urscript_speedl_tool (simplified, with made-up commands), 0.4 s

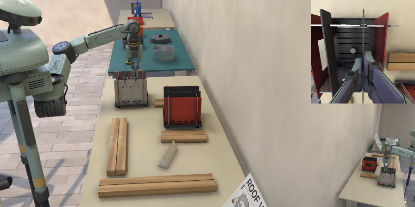R -119 637 1653, 1 100 1, 100 -1 6, 1. Base. Camera 805, -1 45 90, 100 2 0

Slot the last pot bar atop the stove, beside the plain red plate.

speedl(in_tool([-0.001, 0.000, -0.001, 0.00, -0.01, 0.02]), a=5)
rq_move(231)
set_base([0.000, 0.000, 0.000])
